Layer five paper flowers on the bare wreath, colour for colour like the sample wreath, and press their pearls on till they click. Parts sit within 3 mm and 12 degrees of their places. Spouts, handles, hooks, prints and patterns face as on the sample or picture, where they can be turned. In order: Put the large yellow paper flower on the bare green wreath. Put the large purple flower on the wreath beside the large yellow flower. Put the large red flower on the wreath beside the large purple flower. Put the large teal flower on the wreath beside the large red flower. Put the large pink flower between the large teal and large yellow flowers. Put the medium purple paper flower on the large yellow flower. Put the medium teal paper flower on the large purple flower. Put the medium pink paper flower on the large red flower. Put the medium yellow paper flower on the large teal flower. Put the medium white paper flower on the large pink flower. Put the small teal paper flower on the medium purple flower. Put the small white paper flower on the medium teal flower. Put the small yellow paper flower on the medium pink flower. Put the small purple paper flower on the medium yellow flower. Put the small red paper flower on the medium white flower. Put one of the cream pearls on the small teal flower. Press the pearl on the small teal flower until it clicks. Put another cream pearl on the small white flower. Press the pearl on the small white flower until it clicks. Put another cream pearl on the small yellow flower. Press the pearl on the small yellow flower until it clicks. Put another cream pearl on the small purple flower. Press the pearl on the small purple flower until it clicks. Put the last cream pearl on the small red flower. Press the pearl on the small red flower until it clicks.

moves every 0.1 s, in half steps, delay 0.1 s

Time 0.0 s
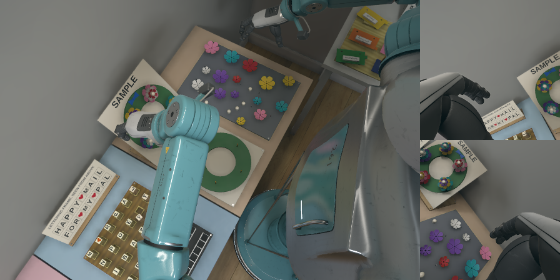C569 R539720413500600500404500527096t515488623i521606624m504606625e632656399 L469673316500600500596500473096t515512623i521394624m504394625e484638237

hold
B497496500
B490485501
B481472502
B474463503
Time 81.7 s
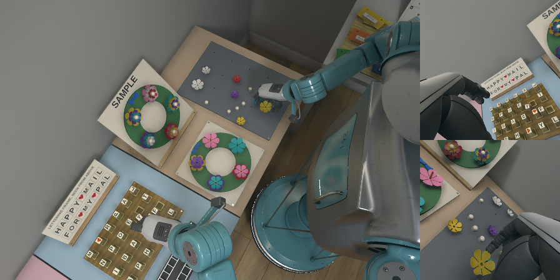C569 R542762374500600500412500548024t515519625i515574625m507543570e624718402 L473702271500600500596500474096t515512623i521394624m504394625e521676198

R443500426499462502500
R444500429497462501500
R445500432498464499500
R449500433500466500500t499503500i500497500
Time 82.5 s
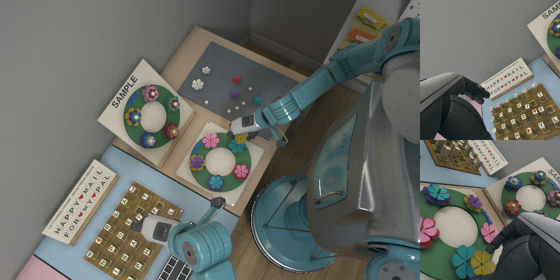C569 R522763348500600501400500503023t514520625i515573626m507543570e602724393 L473702270500600500596500474096t515512623i521394624m504394625e521676198

hold
hold
R500500500
hold
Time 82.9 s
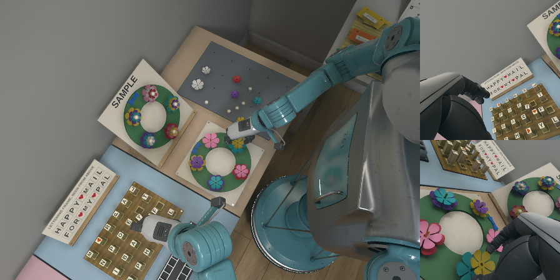C569 R521764346500600500400500500022t514520625i515573626m507543570e601725393 L473702270500600500596500474096t515512623i521394624m504394625e521676198

Rt501504499i500496499
R500502500
hold
R502504501
R500506500
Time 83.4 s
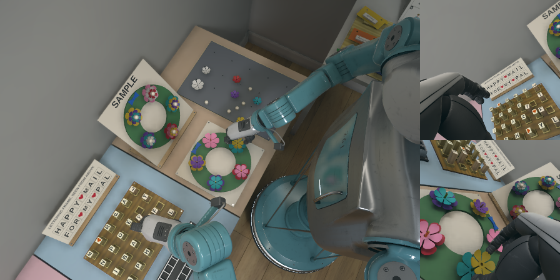C569 R521764346500600500400500501021t515521624i515572625m507543570e601725393 L473702270500600500596500474096t515512623i521394624m504394625e521676198

R500510500
R500510500
R500512500
R500512500
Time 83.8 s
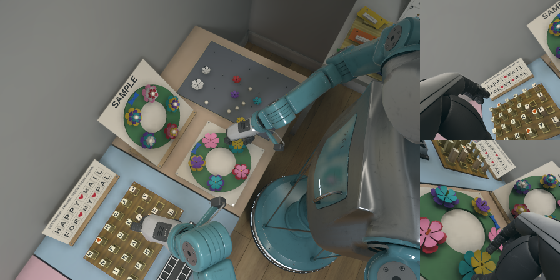C569 R521766346500600500400500501021t515521624i515572625m507543570e602725392 L473702270500600500596500474096t515512623i521394624m504394625e521676198

R500512500
R500512500
R500510500
hold
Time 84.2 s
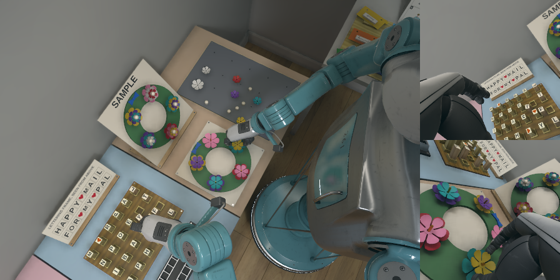C569 R521769346500600500400500501021t515521624i515572625m507543570e602725392 L473702270500600500596500474096t515512623i521394624m504394625e521676198

hold
hold
R500500500t500501500i501498500
R500502500t500499500i500501500
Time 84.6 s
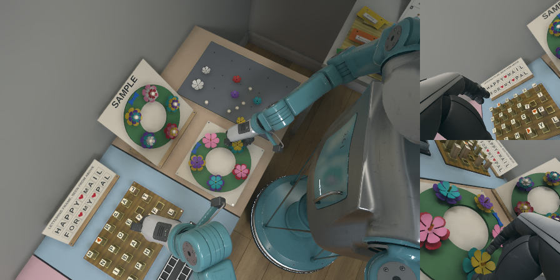C569 R521769346500600500400500501021t515521624i515572625m507543570e603725392 L473702270500600500596500474096t515512623i521394624m504394625e521676198

hold
R500502500t500498500i500502500
R500500500t500498500i500502500
R500496500t500497500i500503500
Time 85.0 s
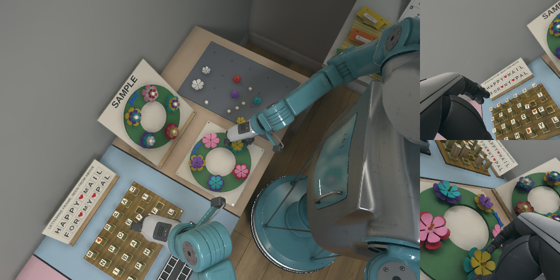C569 R521769346500600500400500501023t515520624i515574625m507543570e603725392 L473702270500600500596500474096t515512623i521394624m504394625e521676198

R499484502t500493500i500507500m500500502
R495474511m500500503e488492514
R481468533500496500500m500500503
R466468557500492500500m500500502
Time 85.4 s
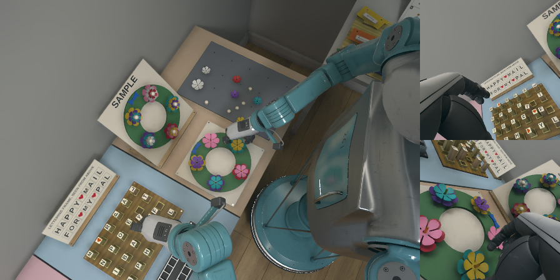C569 R519765349500600500400500499033t515513624i515580625m507543573e601723395 L473702270500600500596500474096t515512623i521394624m504394625e521676198

R455478580500488500500
R448490593500486500500m500500501
R444496597500486500500
R444498597500486500500
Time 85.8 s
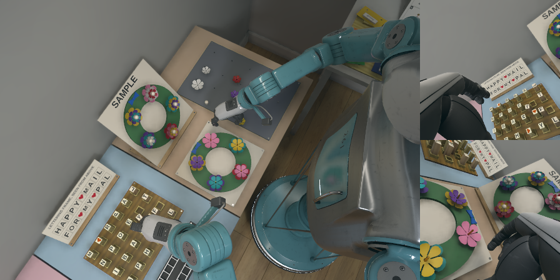C569 R510762365500600500400500491034t515512624i515581625m506543574e597717404 L473702271500600500596500474096t515512623i521394624m504394625e521676198

R445500595500486500500
R445500595499486502500
R446500596499488502500
R446502596500488500500
